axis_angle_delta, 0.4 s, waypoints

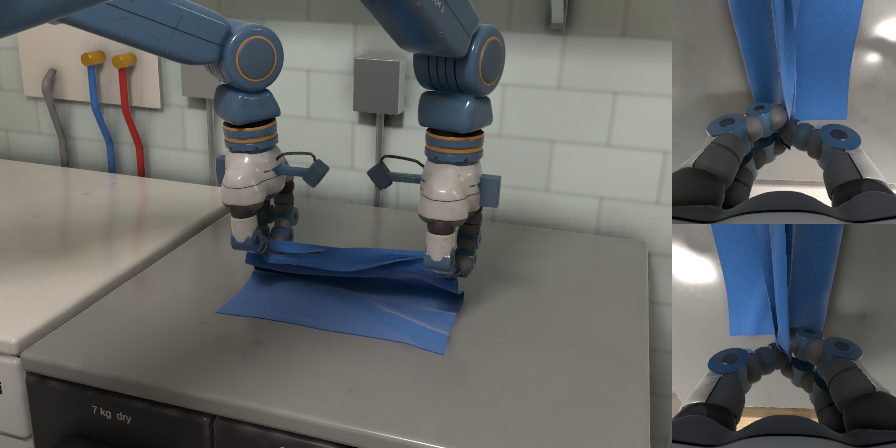R 573 -405 918, -1 -1 -100, 100 -2 -1, 0, tips 0 -8 109, 17 7 112, -16 7 112. L 573 -186 911, 7 -6 -100, -100 1 -7, 0, tips 0 9 109, 16 -7 112, -16 -8 112. Camera -211 -559 1252, 88 32 -35, 34 -94 1

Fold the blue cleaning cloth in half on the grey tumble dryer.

right position: -4.3 -0.1 -1.4; rotation: 0.16 0.94 -0.29 0.2; thumb: 0.0 0.4 -0.3; index: -0.2 -0.4 -0.3; middle: 0.1 -0.4 -0.3
left position: -2.6 0.1 -1.0; rotation: 0.54 0.84 0.00 5.3; thumb: 0.0 -0.6 -0.4; index: -0.2 0.5 -0.3; middle: 0.1 0.5 -0.3
